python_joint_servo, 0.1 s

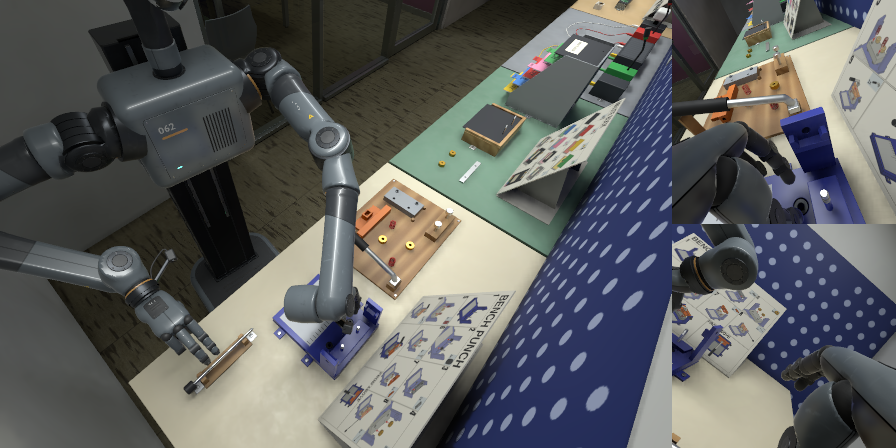R joints -18 89 -23 136 -28 -36 103, 480 -245 139, 49 8 -87, 86 13 50, 96, tips 17 -13 122, 29 106 123, 6 107 125, -13 40 67. L joints 85 17 -93 46 -103 98 -16, 616 70 53, 26 4 -97, 38 -92 7, 12, tips 16 -27 123, 25 -66 125, 6 -45 63, -14 -43 57. Torso joints 672. Base. Camera 821 -183 874, -44 40 -80, 64 77 4
right.servo_j([-0.310, 1.549, -0.407, 2.376, -0.481, -0.630, 1.804])
right.gripper.move(0.096)
right.move_thumb(0.017, -0.013, 0.122)
right.move_index(0.029, 0.106, 0.123)
right.move_middle(0.006, 0.107, 0.125)
right.move_ring(-0.013, 0.040, 0.067)
left.servo_j([1.479, 0.299, -1.631, 0.797, -1.803, 1.716, -0.288])
left.gripper.move(0.012)
left.move_thumb(0.016, -0.027, 0.123)
left.move_index(0.025, -0.066, 0.125)
left.move_middle(0.006, -0.045, 0.063)
left.move_ring(-0.014, -0.043, 0.057)
torso.move(0.672)
base.move(0.000, 0.000, 0.000)

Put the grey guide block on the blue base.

right.servo_j([-0.311, 1.549, -0.406, 2.376, -0.482, -0.630, 1.804])
right.move_index(0.029, 0.106, 0.124)
left.servo_j([1.549, 0.379, -1.605, 0.918, -1.767, 1.788, -0.264])
left.move_thumb(0.017, -0.027, 0.123)
left.move_index(0.025, -0.066, 0.126)
left.move_middle(0.006, -0.045, 0.069)
left.move_ring(-0.014, -0.040, 0.063)
